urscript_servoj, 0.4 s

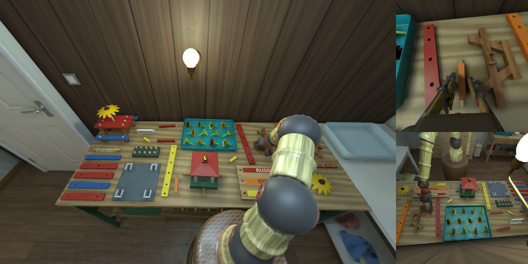R joints 50 18 59 69 60 14 -81, 519 -499 32, 45 -22 -87, -44 -90 0, 32. Torso joints 233. Base. Camera 50 158 924, 63 -24 -74, -35 -94 0
servoj([0.8768, 0.3065, 1.0279, 1.1971, 1.0498, 0.2361, -1.4093])
rq_move(194)
set_torso([0.233])
set_base([0.000, 0.000, 0.0000])

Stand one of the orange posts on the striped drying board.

rq_move(242)
